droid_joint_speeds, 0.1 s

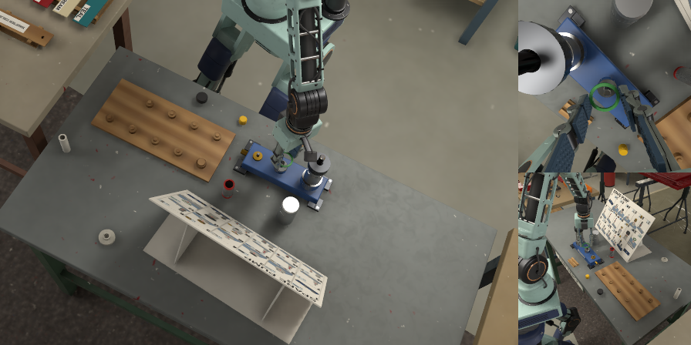R joints -34 26 16 118 -12 39 162, 313 309 102, -1 -1 -100, 97 -25 0, 44. Torso joints 354. Base. Camera 978 559 1495, -38 -18 -91, -64 75 12

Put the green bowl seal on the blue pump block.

[0.00, 0.01, 0.00, -0.02, 0.00, 0.02, 0.00, 0.75, 0.000, 0.000, 0.000, 0.00]
